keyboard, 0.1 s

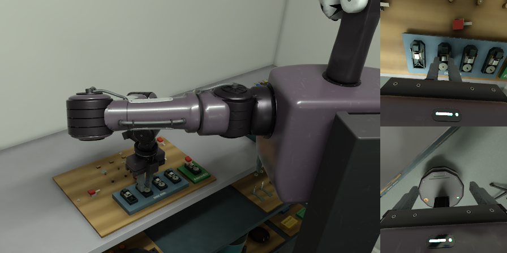R 366 846 1119, 0 100 0, 99 0 15, 110. L -69 838 974, 0 100 0, 76 0 65, 18. Base. Camera 888, 4 53 85, 100 -8 0

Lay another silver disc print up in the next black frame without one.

L> f1 z5
